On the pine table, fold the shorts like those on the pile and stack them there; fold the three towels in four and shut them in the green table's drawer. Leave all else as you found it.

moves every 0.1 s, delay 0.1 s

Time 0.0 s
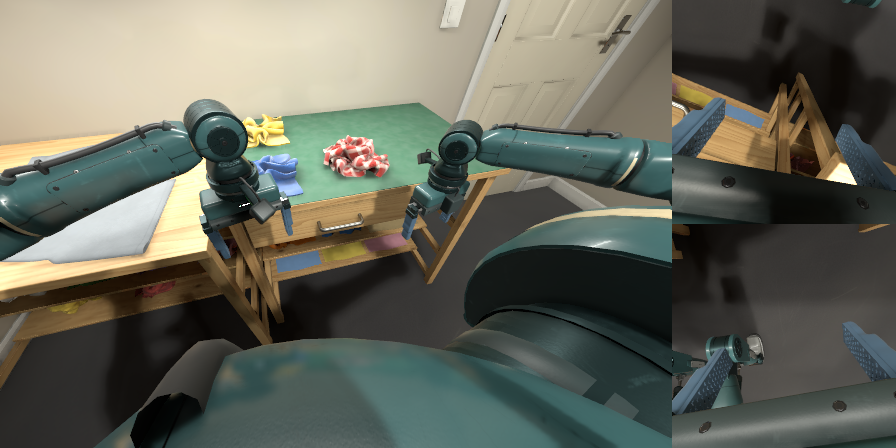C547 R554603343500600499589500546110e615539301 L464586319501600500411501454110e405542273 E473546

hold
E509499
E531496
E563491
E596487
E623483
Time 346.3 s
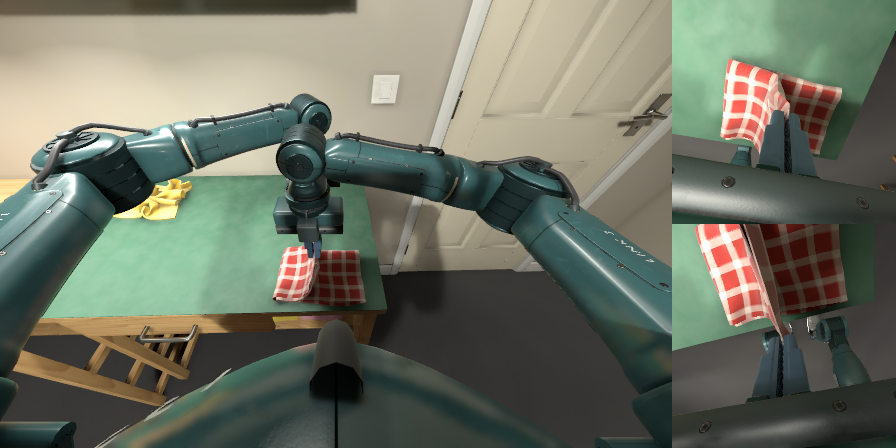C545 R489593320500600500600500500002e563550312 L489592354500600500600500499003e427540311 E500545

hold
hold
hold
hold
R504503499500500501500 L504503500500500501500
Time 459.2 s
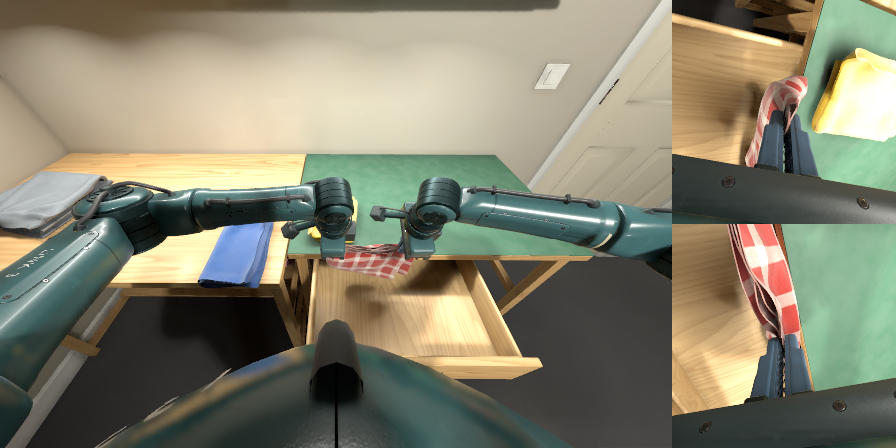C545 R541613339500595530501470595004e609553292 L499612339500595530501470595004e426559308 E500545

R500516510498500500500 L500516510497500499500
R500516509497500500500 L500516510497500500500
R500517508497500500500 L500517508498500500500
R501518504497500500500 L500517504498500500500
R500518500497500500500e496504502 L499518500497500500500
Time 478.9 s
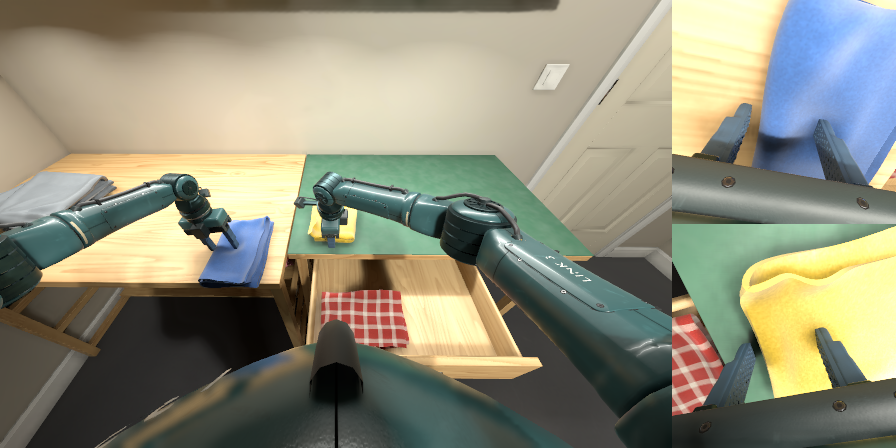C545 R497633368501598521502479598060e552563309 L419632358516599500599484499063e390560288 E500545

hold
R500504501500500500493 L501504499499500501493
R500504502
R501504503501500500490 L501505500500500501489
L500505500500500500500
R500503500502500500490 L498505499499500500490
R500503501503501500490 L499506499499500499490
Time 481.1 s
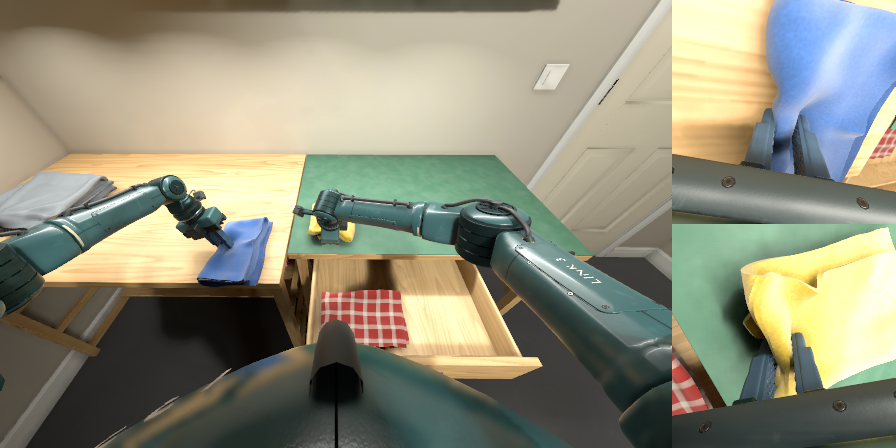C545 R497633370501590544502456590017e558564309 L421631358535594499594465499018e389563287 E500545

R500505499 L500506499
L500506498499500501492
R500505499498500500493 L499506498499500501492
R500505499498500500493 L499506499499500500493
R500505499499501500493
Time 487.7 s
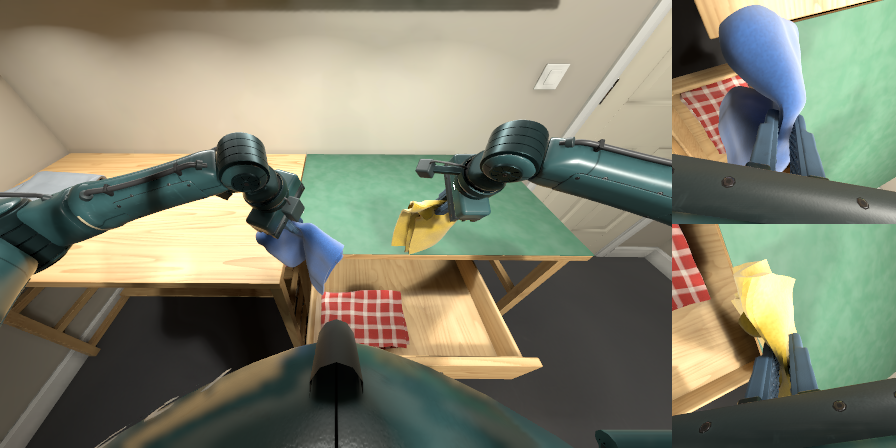C545 R559585344500587549500451587011e623542277 L483590337516591537535460584012e402554299 E500545

R521503488501500499500 L530503491501490499500
R520504489 L531505491501491499500
R519506489 L531506492501491500500
R518507490 L531507492501490500500
R517508490 L531508492501490499500
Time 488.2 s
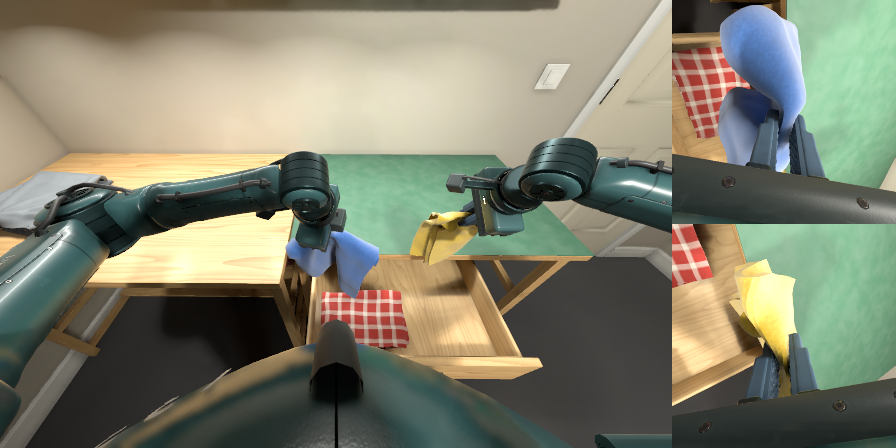C545 R570588338501587550500450587011e629542264 L500593332509591541519458589012e421557307 E500545

R516509490 L530509493501490499500
R515511491501500500500 L529511493501490500500
R513514492 L527514494501491500500
R510517492 L525518495501492499500
R507521493 L521523496501494499500
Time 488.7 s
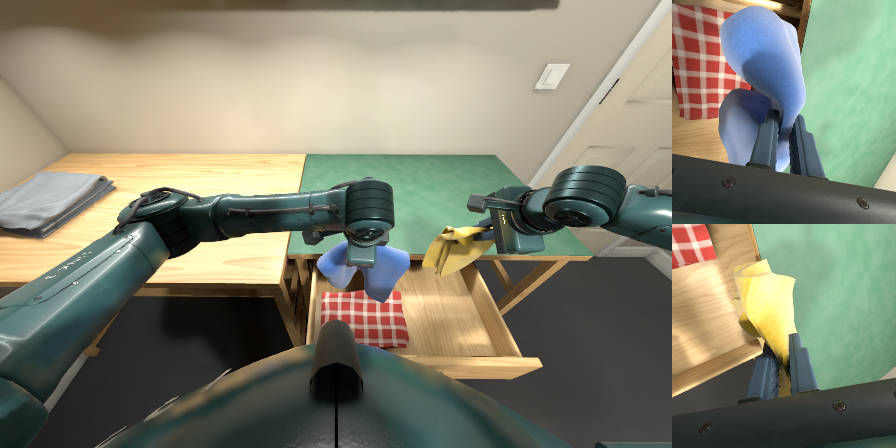C545 R578595333500587550500450587011e633543254 L515600328502590543503457590012e440562309 E500545

R505523496 L516526497
R503518498 L510521498500498500500
R501511499 L505513499
R500504499
R500501499 L500501500
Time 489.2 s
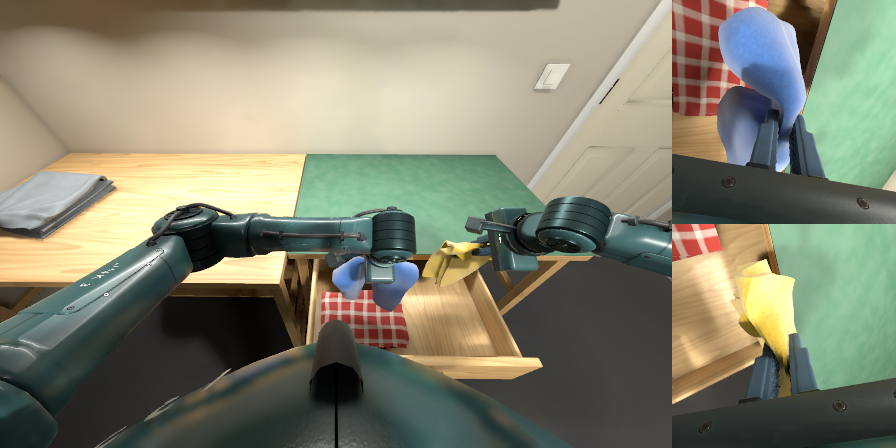C545 R579603331500587550500450587011e633544253 L521609327500590543501457590012e445567308 E500545

hold
hold
hold
hold
hold
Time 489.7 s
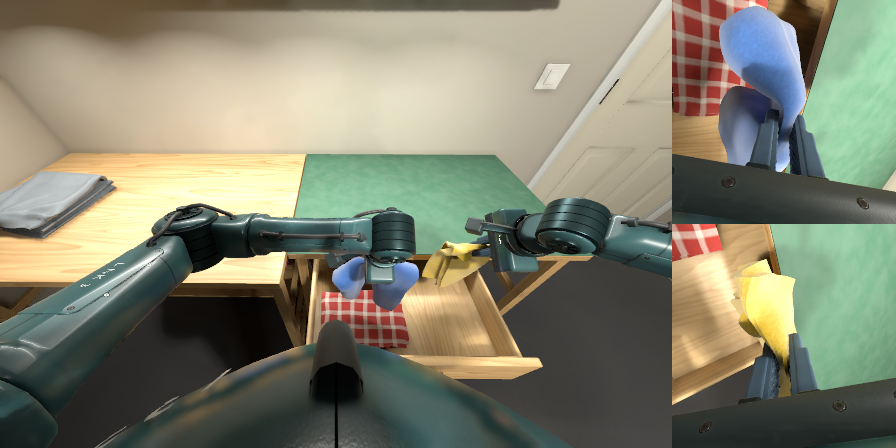C545 R579603331500587550500450587011e633544252 L521609327500590543501457590012e445567308 E500545

R500499500
hold
hold
hold
hold
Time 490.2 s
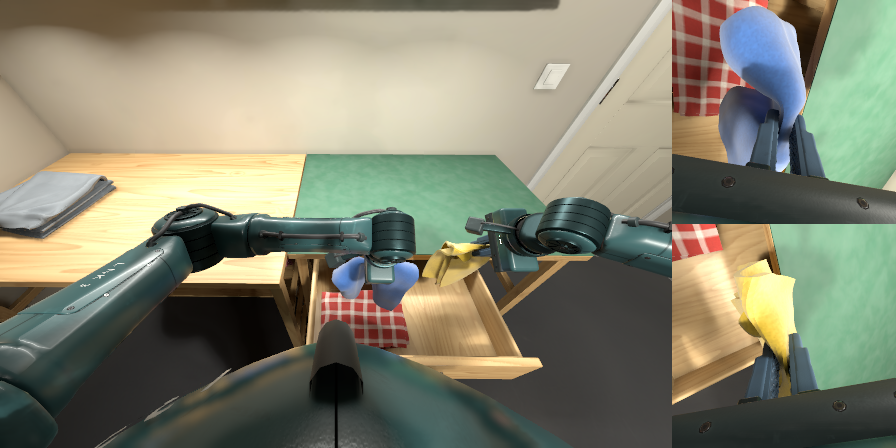C545 R579603331500587550500450587011e633544252 L521609327500590543501457590012e445567308 E500545

hold
hold
hold
hold
hold
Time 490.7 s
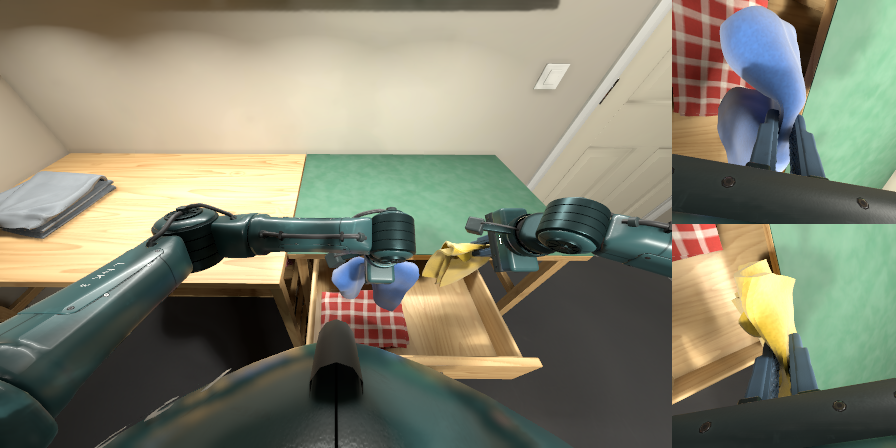C545 R579603331500587550500450587011e633544252 L521609327500590543501457590012e445567308 E500545

hold
hold
hold
hold
hold
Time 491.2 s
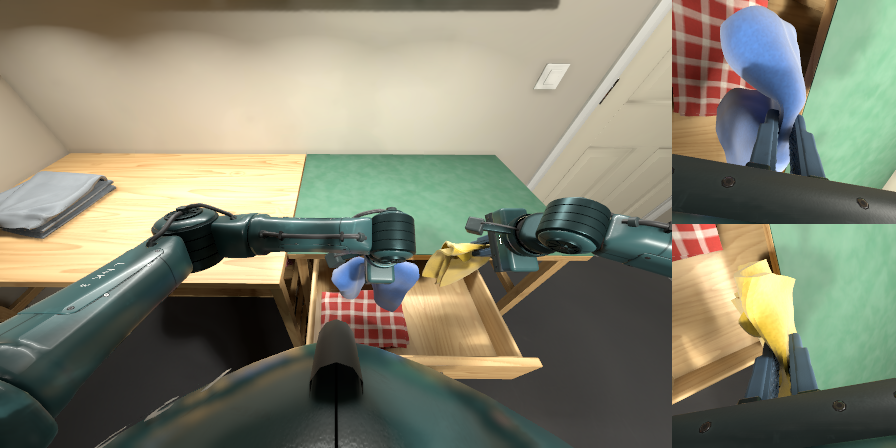C545 R579603331500587550500450587011e633544252 L521609327500590543501457590012e445567308 E500545

hold
hold
hold
R500503502500500500500 L500501503
R500507504499501500500 L500502507498499499500
R500511505498501500500 L500504510497499499500
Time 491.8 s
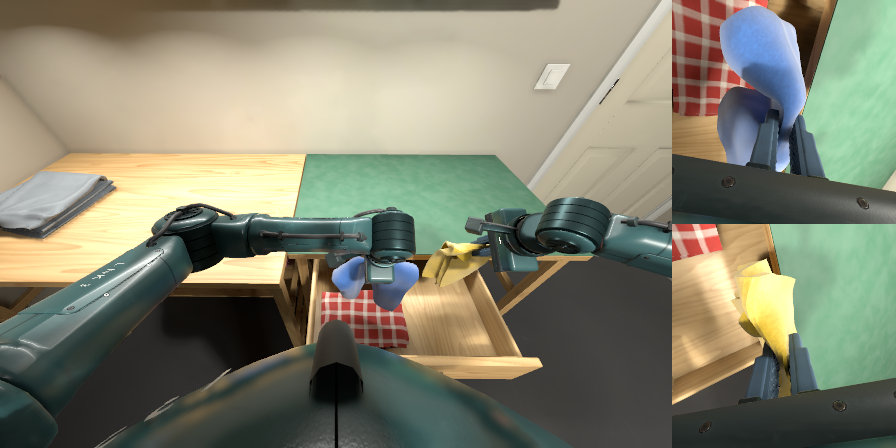C545 R579604332500587549500451587011e633545254 L521610328500590543501457590012e445567308 E500545

R500514506497500500500 L500506512496500500500
R501516507496500500500 L500506512496500500500
R500516507496500501500e496502512 L500506511496499499500
R500515506496500501500 L500507509496500499500
R500515505497500500500 L500507508497500500500
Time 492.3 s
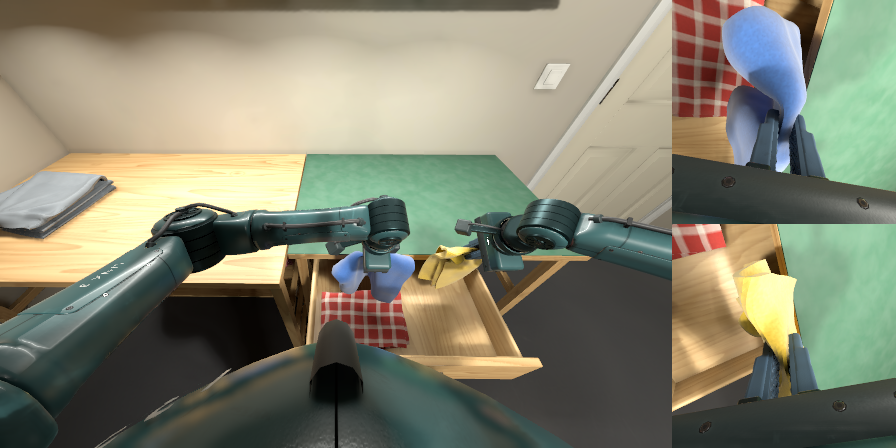C545 R579612335500590543501457590011e631546260 L521613335501593536500464593012e445567307 E500545

R500516505497501500500 L500507507498499500500
R500516506497501500500 L500507506498500500500
R500516506497500500500 L500508506498500500500
R499516505497500500500 L500509505498500500500
R500516502497500500500 L499510503
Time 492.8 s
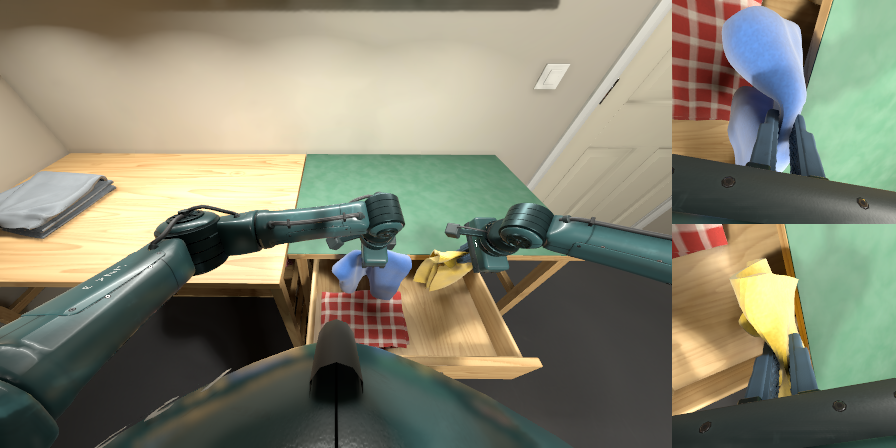C545 R579621338500593538501462593011e628550265 L521617338501595533500467595012e446568307 E500545

R500516499497500500500 L499510500e500501500
R500515493 L500510494
R500512489498500500500 L500510489
R500510487498500500500 L500509486501500500500
R500509487498500500500 L500507485
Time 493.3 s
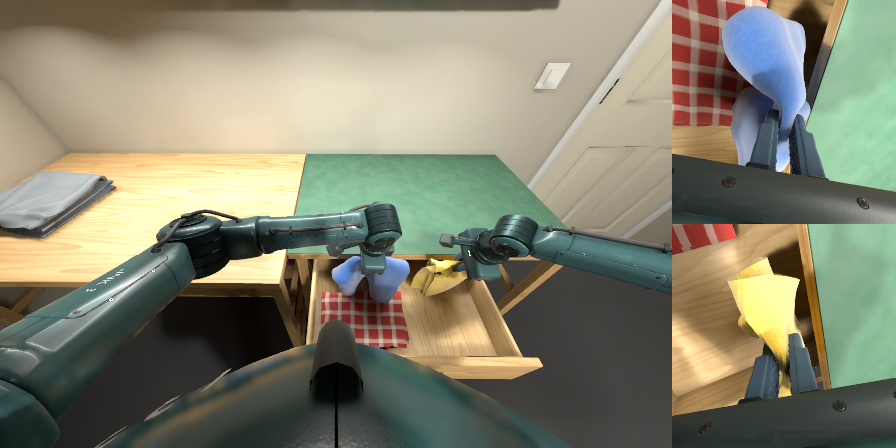C545 R579629335500594534501466594011e628552265 L521623336501595533501467595012e445571306 E500545

R500508487498500500500 L500505484501499500500
R500507488 L500505484501499500500
R500506488498500500500 L500505484501500500500
R500506488 L500505484501500500500
R500508488498500500500 L499507484
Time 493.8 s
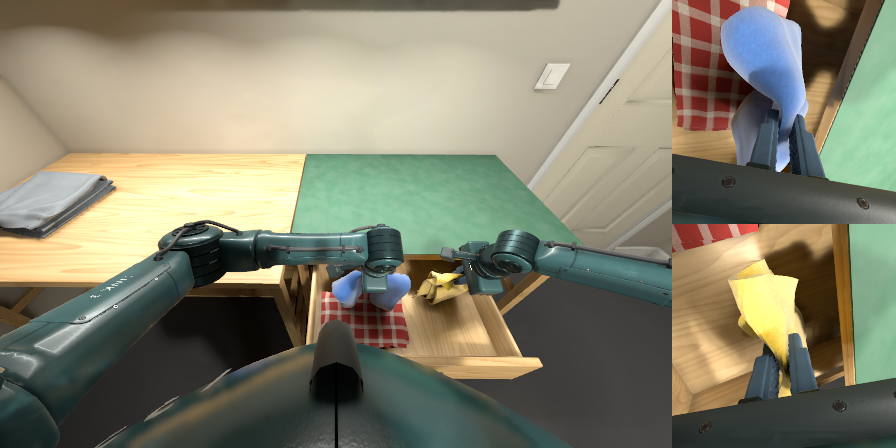C545 R579633329500595531501469595011e629552262 L521626327501593536500464593012e445574304 E500545

R500509488498500500500 L499508485
R500509488497500500500 L500509485
R500509488 L500509485500500500500
R500510488497500500500 L500510486
R499510487497500500500 L500510487
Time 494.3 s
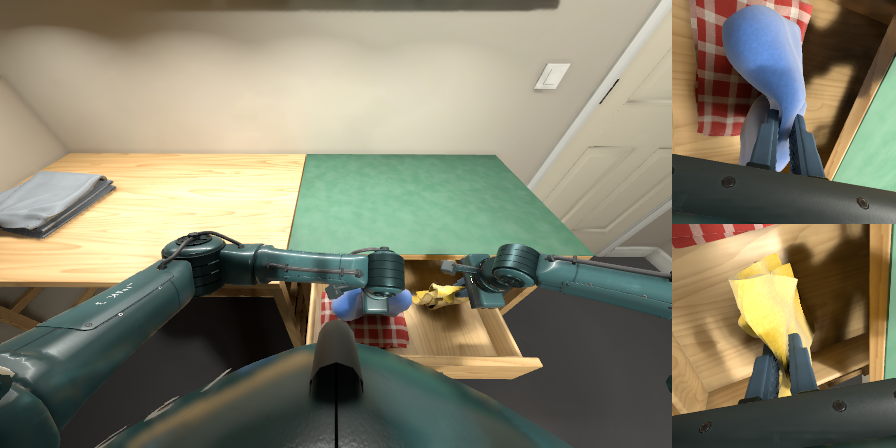C545 R579638322500596528501472596011e629553261 L520631319500593536501464593012e445578302 E500545

R499511487496500500500 L500511487
R500512487496501500500 L500512487499500500500
R500513488495500500500 L500513489498500500500
R500514488495500500500e499501503 L500513490498500500500
R500514488495500500500e499501503 L500513491
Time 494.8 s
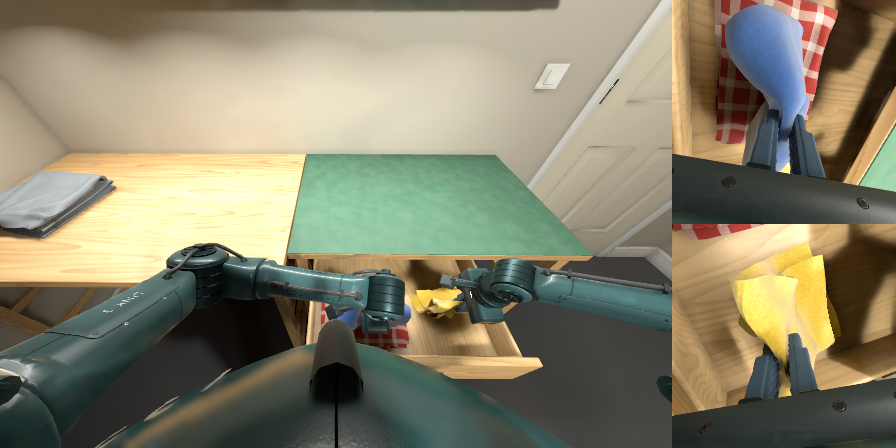C545 R579645315500598521501479598011e629555261 L520638312500594535501465594012e445582300 E500545

R499513489496500500500e499503502 L500512492498500499500
R499510491496500500500 L500510494
R500506495 L499507496
R500503497
hold
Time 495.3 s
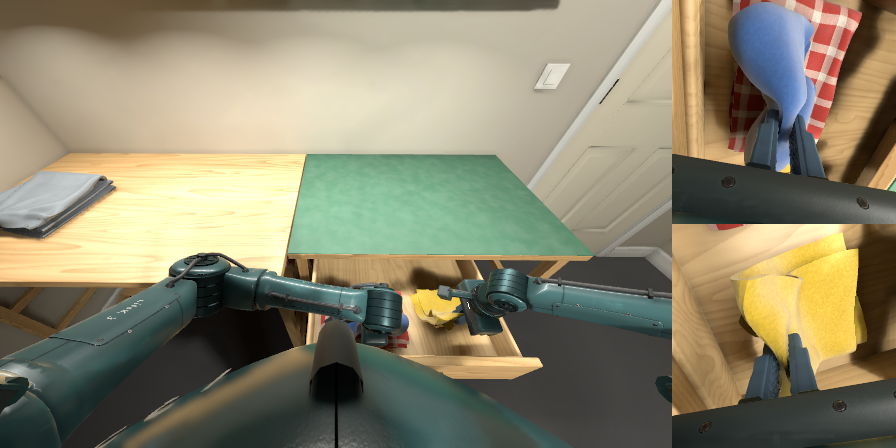C545 R579650310501599516501484599011e629556262 L520643309501594533501467594012e445584298 E500545

R500500500
hold
hold
R500502498498500500500 L500502499499499501500
R500504495497500501500 L500504497498499501500
R500506492496500501500 L501506495497500500500
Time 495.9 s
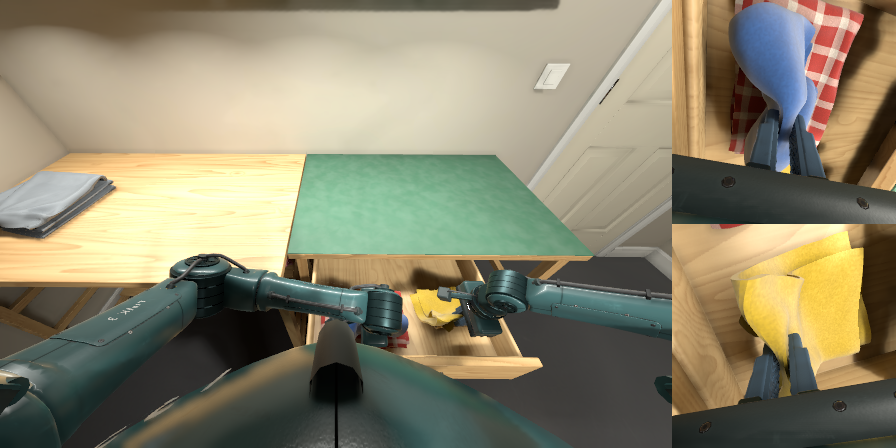C545 R579651309500599514501486599011e628556262 L520644308500595532500468595012e445585298 E500545

R500507490496500500500 L501508494496500500500
R499507489495500500500 L500509493496500500500
R500508489495500500500 L500510492496500500500
R500508489495500500500 L500511492495500500500
R500508490494500500500 L500510493495500500500e501501499
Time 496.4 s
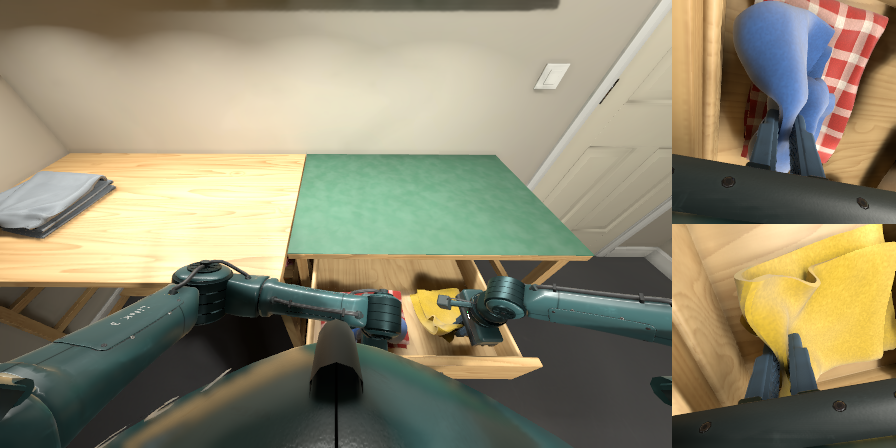C545 R579655304500600507501493600011e628558262 L520649304500597525501475597012e445587296 E500545

R500508490494500500500 L499510493495500500500
R500508491494500500500 L500511493494500500500
R500507491494501500500 L500512493494500500500
R500506492495500500500 L500510493495500500500
R500505494496500500500 L499508495496500500500
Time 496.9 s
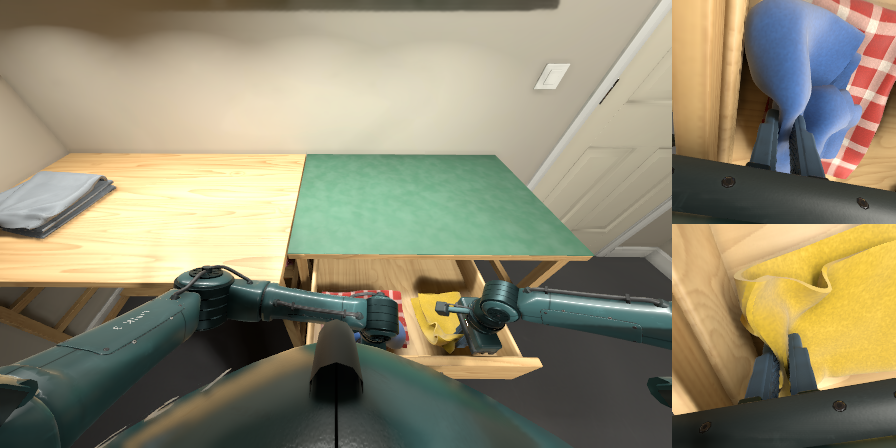C545 R579660299500600497501503600011e627560263 L520655301500599516501484599012e446589294 E500545

R500503496497500500500 L499505497497500500500
hold
hold
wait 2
R499501502500500500500 L500501502
R499501504501500500500 L500502505501500500500
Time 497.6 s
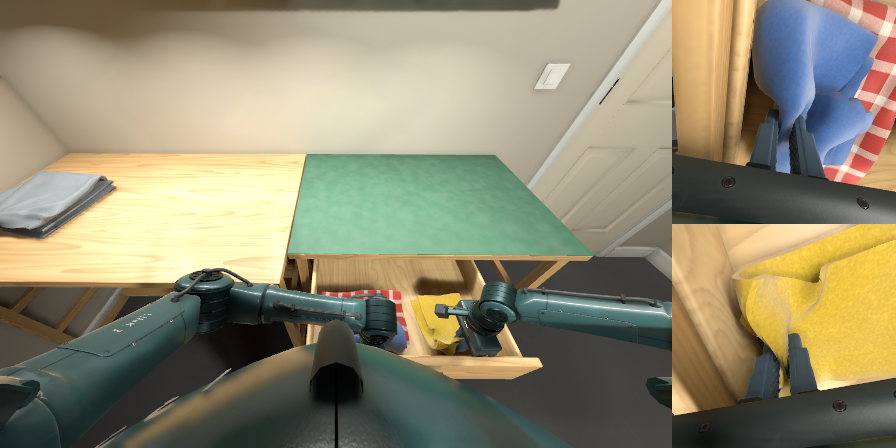C545 R579661298500600495501505600011e626560264 L520656300500599514501486599012e446589294 E500545

R500501507503500500500 L501503508502500500500
R500501509505500500500 L500503509503500500500
R500501510505500500500 L500503510504500500500
R500500510506500500500 L500503511504500500500
R500500511506500500500 L500502511503500500500
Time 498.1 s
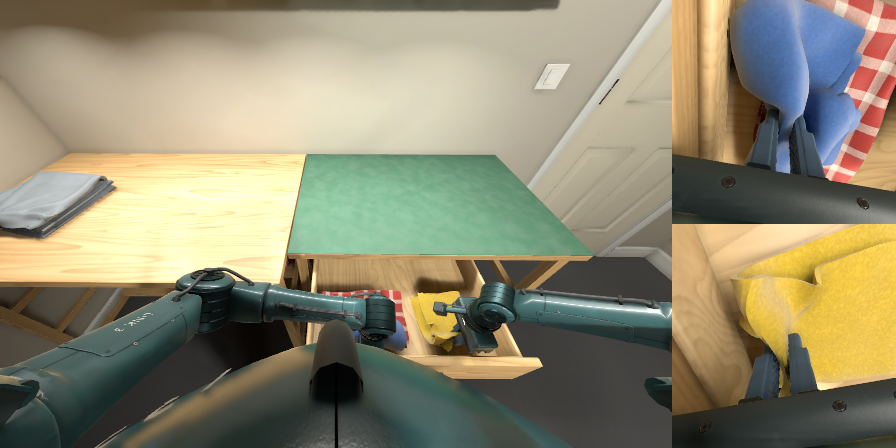C545 R579661303500600504501496600011e626561264 L520658305500598520501480598012e446589294 E500545

R500500511505500500500 L499502511504500500500
R500500512505500500500 L500502511504500500500
R500500512506500500500 L500501511504500500500
R500500509505500500500 L500500508
R500500505 L500501505502499500500
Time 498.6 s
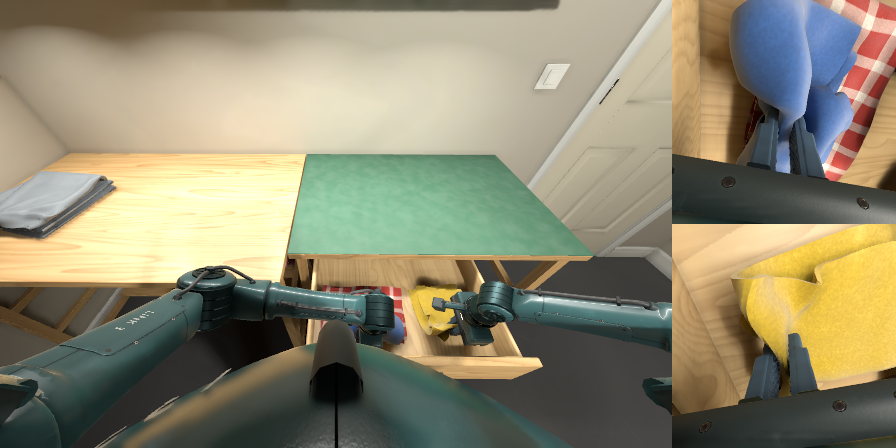C545 R579661309500599513501487599011e626561264 L520658311500597526501474597012e447588295 E500545

hold
R500500501501500500500
hold
hold
hold
R500499498498500500510 L500499499496500500510
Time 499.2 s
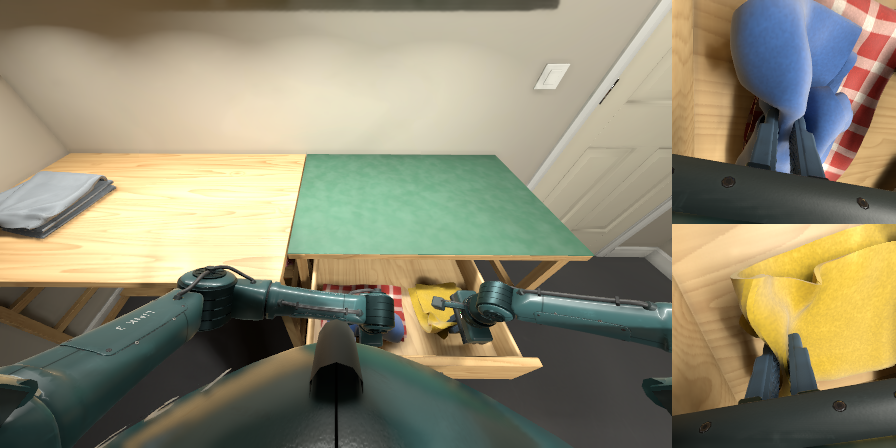C545 R579661309500599513501487599011e626562264 L520658311500596527500473596012e447589295 E500545

R500498497495500500513 L500498497492500500513
R500497497494500500500 L499498497491500500500
R500497497494500500506 L500498497490500501506
R500497496494500500500 L500497497489500501500
R500497496494500501507 L500496497490500500506
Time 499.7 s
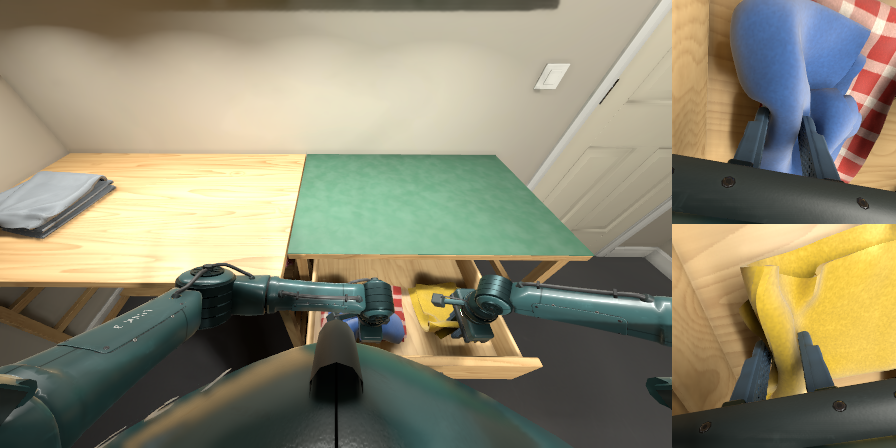C545 R579660307500600504501496600030e625561266 L520657310499599511501489599031e447588296 E500545

R500498496494500501500 L500497496490500500500
R499499497495500500506e498497506 L500498496490500501507
R500499497497500500500 L500499496
R501500496499500500507 L500500497498500500506
R501500495 L500500496
